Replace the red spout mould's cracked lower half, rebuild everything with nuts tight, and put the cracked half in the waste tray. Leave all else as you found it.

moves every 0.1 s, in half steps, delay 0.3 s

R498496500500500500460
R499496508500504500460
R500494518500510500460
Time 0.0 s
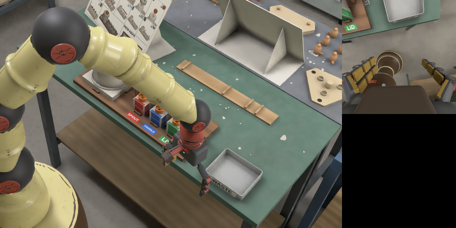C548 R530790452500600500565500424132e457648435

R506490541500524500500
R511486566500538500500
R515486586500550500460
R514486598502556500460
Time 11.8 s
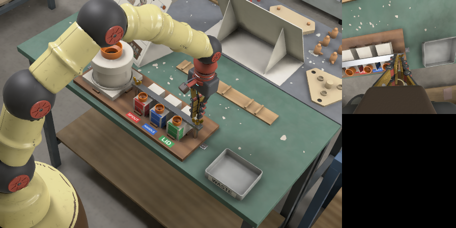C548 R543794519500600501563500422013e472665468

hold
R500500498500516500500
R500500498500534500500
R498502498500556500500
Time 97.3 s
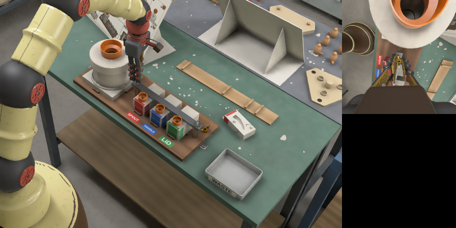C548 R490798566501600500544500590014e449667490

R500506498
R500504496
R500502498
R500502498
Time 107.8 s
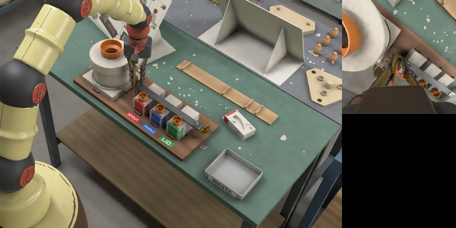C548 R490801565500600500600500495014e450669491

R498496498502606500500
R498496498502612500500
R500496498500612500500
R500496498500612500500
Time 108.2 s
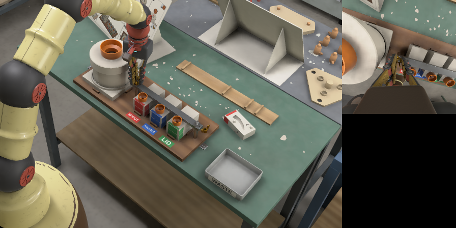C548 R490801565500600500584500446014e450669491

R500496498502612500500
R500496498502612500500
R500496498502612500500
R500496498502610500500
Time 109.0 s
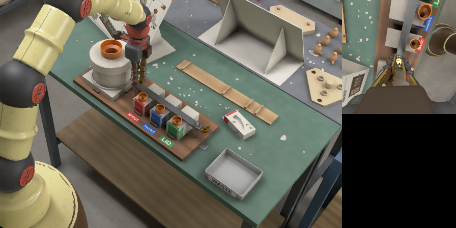C548 R490802565500600500440500420014e450669491

R500496498500568498500
R500496498502528498500
hold
hold
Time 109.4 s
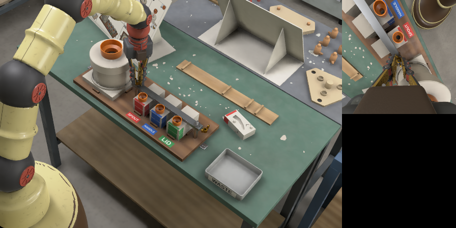C548 R490802565500600500403500476014e450669491

hold
hold
R500496496502502500514
hold
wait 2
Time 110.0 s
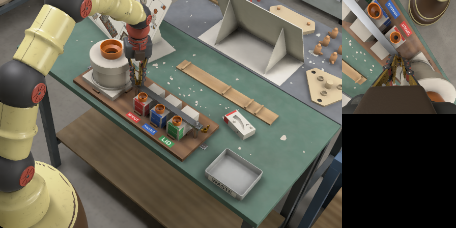C548 R490802565500600500403500477015e450669491

R498496496500502498500
hold
R498488498
R500472498
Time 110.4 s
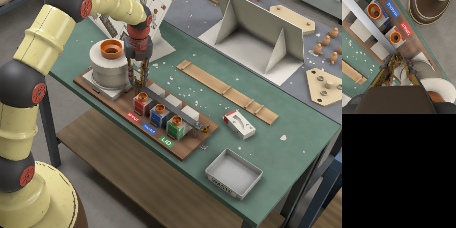C548 R490801565500600500402500479029e450669491

R511460491500490500500
R530462479500472500500
R554474463500450500500
R578486450500428500500
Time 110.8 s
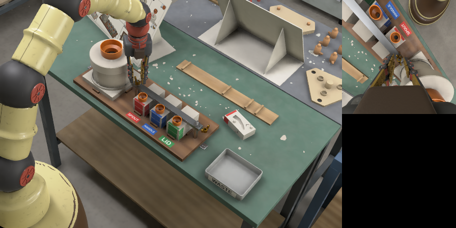C548 R492796564501600500404501473029e450667489

R591494441500414500500
R595498440500408500500
R595498440500406500500
R595496438500406498500
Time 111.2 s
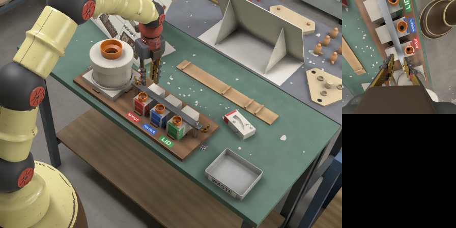C548 R506794556500600501425501433029e456665484

R593496437498408498500
R593496437498408498500
R595496438500406498500
R595498438500406498500
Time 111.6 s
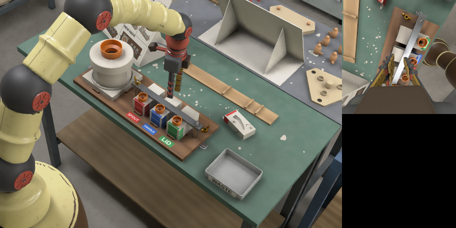C548 R529794541500600500493500400029e466667479

R586504445500416498500
R569514453500430498500
R546536469498452498500
R522564484498478498500
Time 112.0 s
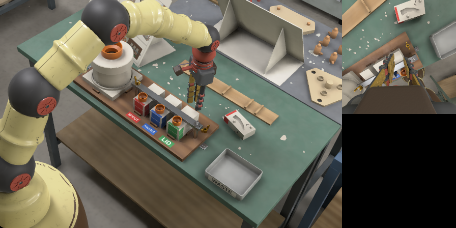C548 R546794530499600501549501413029e476671474

R502574496
R496560500500500498500
R496530500
R496510498
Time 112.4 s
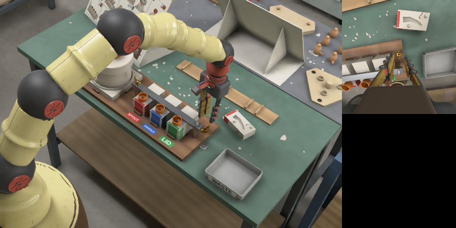C548 R553808526499600500566500425029e483678475

hold
hold
hold
hold
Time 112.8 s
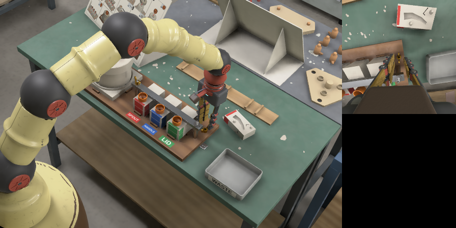C548 R552811526500600500566500425029e483680476

R498498500
hold
hold
R500496500
hold
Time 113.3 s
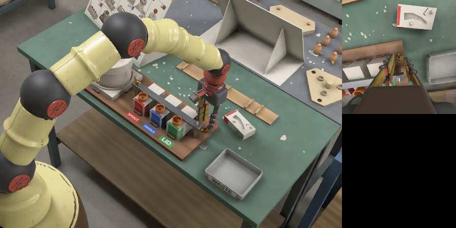C548 R552811527500600500566500425029e483680476

R500498498
R498506496
R498516496500500498500
R498522498
R498524498
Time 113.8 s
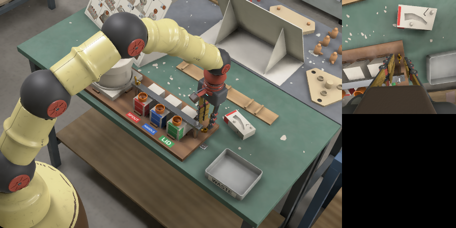C548 R552812527500600500566500425029e484680476

R498522498
R498518498500500500479
R500508498
hold
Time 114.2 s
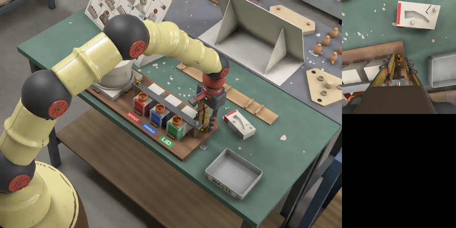C548 R552817527501600500566499425029e485683477

hold
hold
hold
R498498498
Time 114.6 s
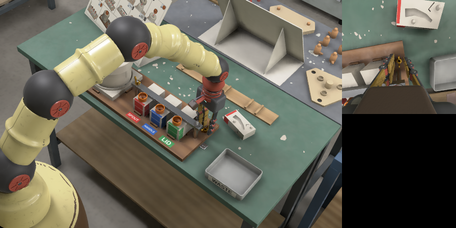C548 R552819527501600500566499425026e485684478

hold
hold
hold
R498496498
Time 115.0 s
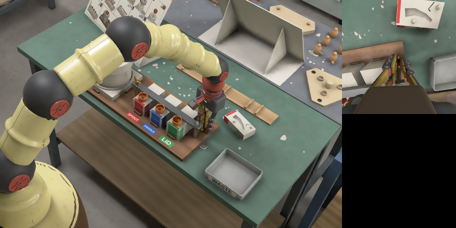C548 R552819527501600500566499425015e485684478

R498484498
R498466498
R500440498
R500422498
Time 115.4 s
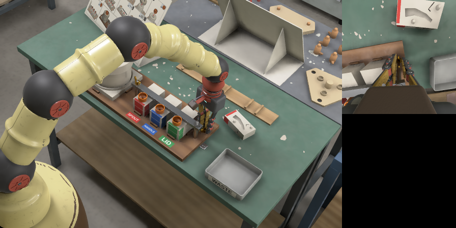C548 R552818527501600500566499425014e485684478

R500412498
R498414498500496500500
R496430498500484500500
R494450495500468502500
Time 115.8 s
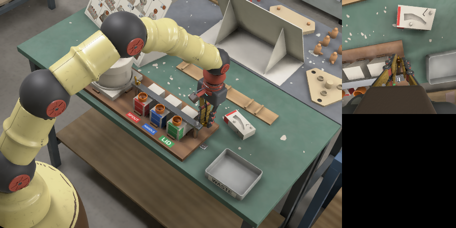C548 R552804527501600500566499425014e481676474

R491472491498440502500
R487490487498416500500
R481496486500404500500
R481496486500402500500
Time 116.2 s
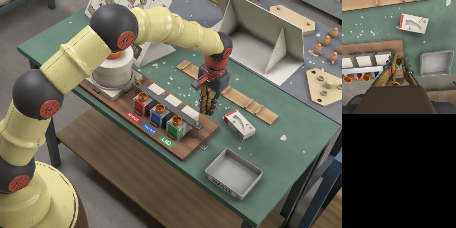C548 R551793526501600500578500438014e477671472

R482496484500402500500
R484496484500402500500
R484496484500400500500
R483498486498400500500
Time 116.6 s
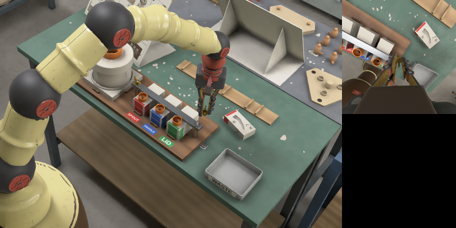C548 R548793524501600500600499503014e475668470

R483498486498406500500
R485500488500418500500
R491506491500446500500
R495514493500474500500
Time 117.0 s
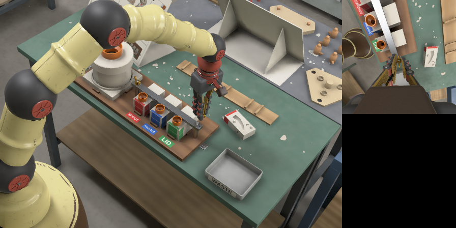C548 R545793521501600500572500569014e473666468

R498512498500490500500
Re511500509
R498496498
hold
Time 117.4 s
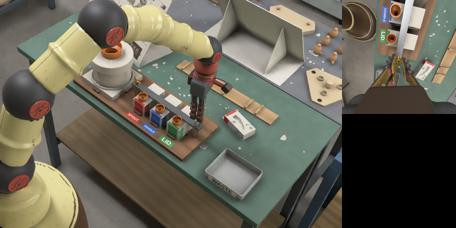C548 R543796520501600500544500590014e473667468

hold
R498500498
R498502500
R498504500500500498500
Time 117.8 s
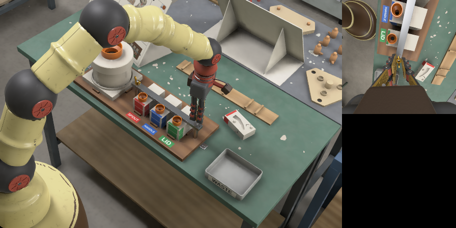C548 R543796520501600500544500590014e473666469

R498502498
R498502496
R500504498
R500506498
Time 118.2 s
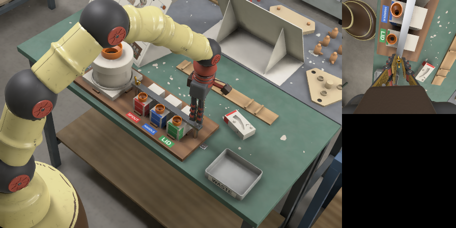C548 R543797520501600500544500590014e473666469

R498506498
R498506498
R498506498
R498506498
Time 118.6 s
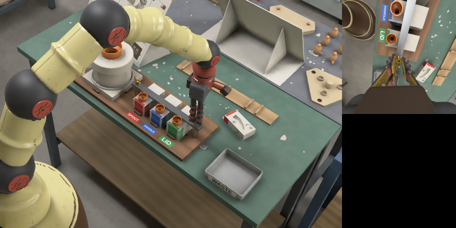C548 R543799520502600500544500590014e474667469

R500504498
hold
hold
R498502498500540502500
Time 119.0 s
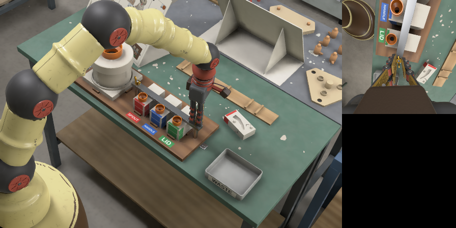C548 R543800520502600500544499590014e474668470

R498502498502580502500
R498502498502598500500
R498502498502600500500
R498502498502602500500
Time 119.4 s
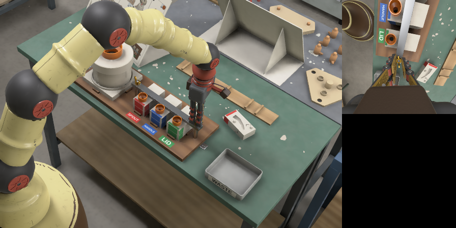C548 R543800520501600500560500580014e475668470

R498500498502602502500
R498500498502600502500
R498500498500600500500
R496500498500600500500
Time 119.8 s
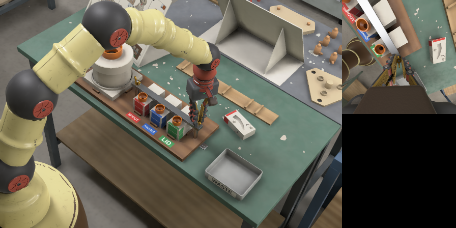C548 R543800520501600500599499510014e475668470

R496500498502594500514
R496500498502560500511
R496500498502524502500
hold
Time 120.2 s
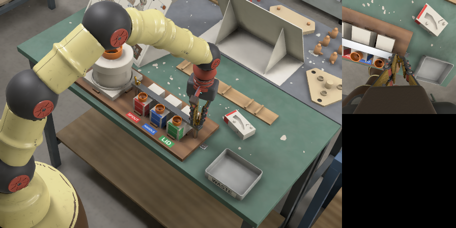C548 R543800519501600500582499443014e474668470

hold
hold
hold
R500496498
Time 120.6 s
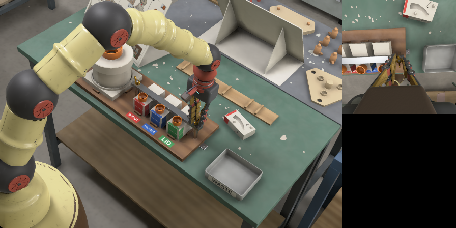C548 R543801520500600500576500435025e475668469

R500496498
hold
hold
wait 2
R498496496
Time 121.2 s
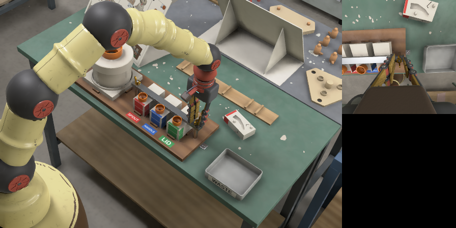C548 R543801519500600501576500434025e475668469

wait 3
R498470498
R503448494500500500475
R525456476
R543490458
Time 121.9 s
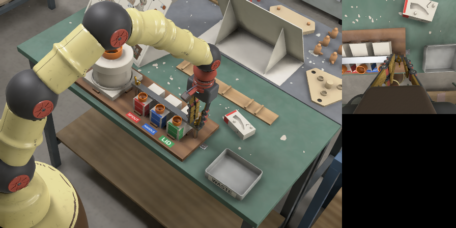C548 R543799519500600500576500434025e474667469

R538520466
R512532481
R471526473
R438512461
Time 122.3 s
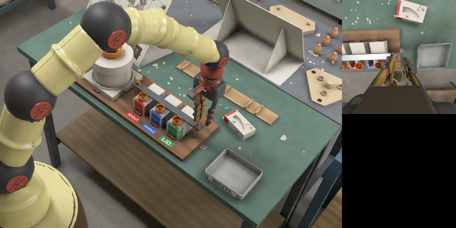C548 R549795514500600501575501434021e477667466

R427500490
R438496540
R472498577
R505500589
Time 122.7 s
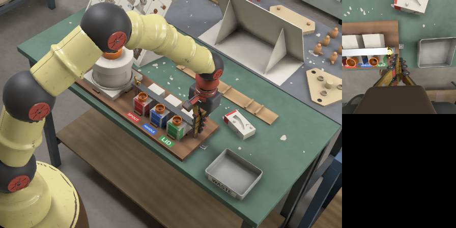C548 R540800509501600501575500434000e472664463

R547500571500500500500
R573498536
R579494492
R563496456
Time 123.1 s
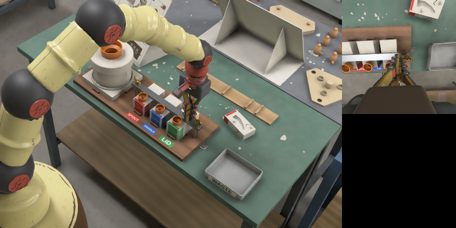C548 R540800525501600499575499434000e473669472

R515494437
R469496432
R443496434
R438498439
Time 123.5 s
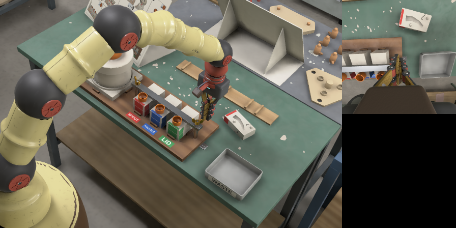C548 R552800520500600500575500434000e479671470

R441498484
R445500530
R470500571
R501500587
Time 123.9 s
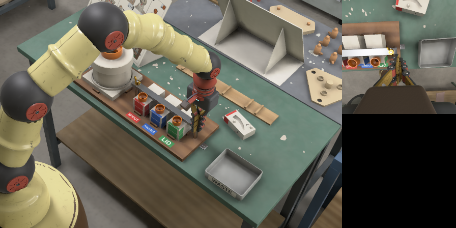C548 R539800511502600501575499434000e472664464

R543498571
R572496538
R579494492
R563496458
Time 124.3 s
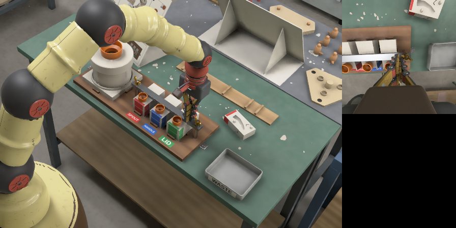C548 R540800525501600499575499434000e473669472

R514496439
R469496434
R443496434
R438496439
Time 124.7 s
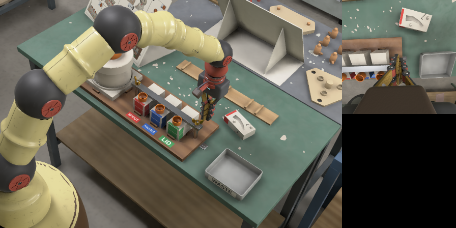C548 R551800519501600501575500434000e479672470

R442498482
R447500531
R468500571
R499500586
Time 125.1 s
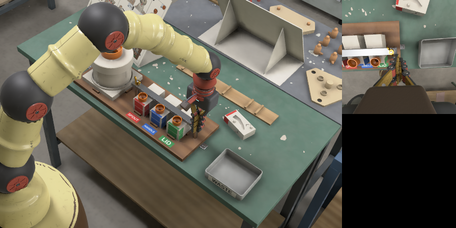C548 R539800511502600501575499434000e472664464

R543498571
R574498538
R581496494
R563496458
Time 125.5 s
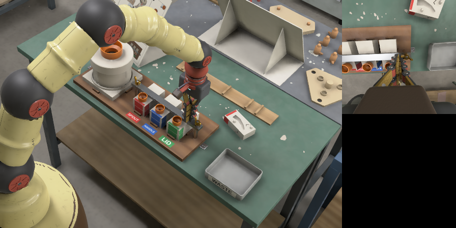C548 R542801526501600499575499434000e473669472

R512494439
R467494434
R443496434
R440496439
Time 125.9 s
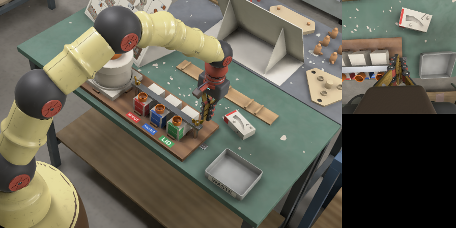C548 R551801519501600501575500434000e479672470

R441498484
R446500533
R473502570
R500496580
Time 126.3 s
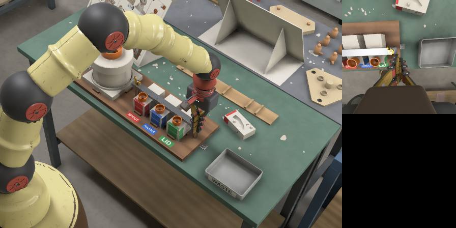C548 R539800511502600501575499434000e472664464

R510474553
R511456513502498500532
R520460478502488500500
R530480463502478500500
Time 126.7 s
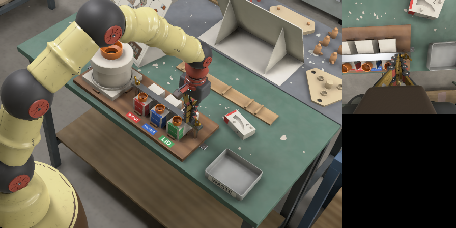C548 R538799524501600499575499434000e471667471

R525498474500468500500
R513500493500466500500
R502498502500476500500
hold
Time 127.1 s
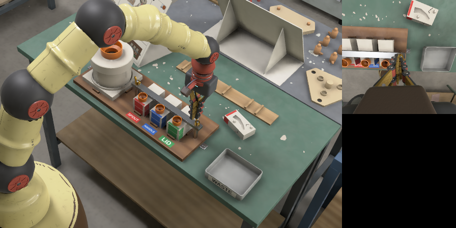C548 R543795519501600500586500449002e472666468

hold
hold
hold
hold
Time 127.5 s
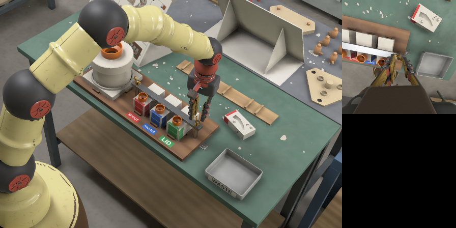C548 R543795519501600500589500455032e472666468

R498498498500486500500
R498498498500470500500
R498500498500448500500
R498504498500434500500
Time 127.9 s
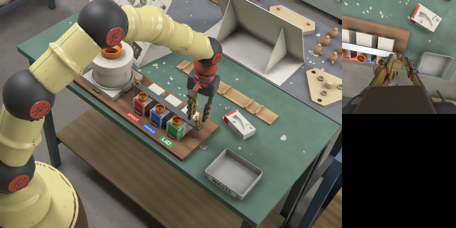C548 R543795519501600500591500459032e473666468

R498512496500446500500
R500518496500468498500
R500522498500486498500
R498522498500496500476
